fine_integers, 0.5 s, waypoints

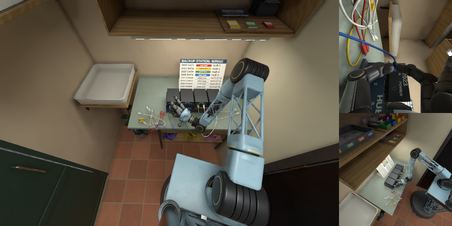R 556 376 106, 27 96 5, -1 -6 100, 3, tips 0 -16 158, 30 126 156, 0 11 159, -30 125 157. Base. Camera 8 223 896, 53 16 -83, 28 -96 0
55578,37607,10579,2899,20162,21328,327,0,-1567,15773,3034,12604,15572,0,1091,15868,-3034,12466,15705,0,0,0

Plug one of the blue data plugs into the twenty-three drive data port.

56026,37697,10582,3015,20558,21169,0,0,269,14540,3034,12610,15568,0,-1575,14006,-3034,12607,15565,-15,0,0
